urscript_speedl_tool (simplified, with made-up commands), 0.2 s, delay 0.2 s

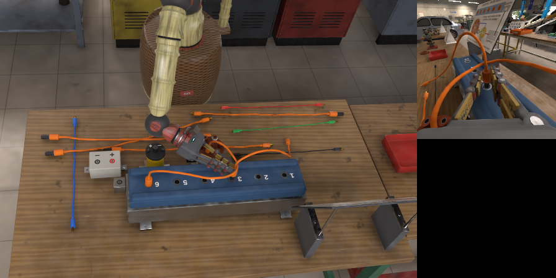R 208 1247 871, 89 28 -36, -37 -2 -93, 21. Base. Camera 2262, 9 78 62, 99 -11 0

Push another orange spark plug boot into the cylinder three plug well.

speedl(in_tool([-0.019, -0.006, 0.005, 0.00, 0.00, 0.00]), a=5)
rq_move(255)
set_base([0.000, 0.000, 0.00])
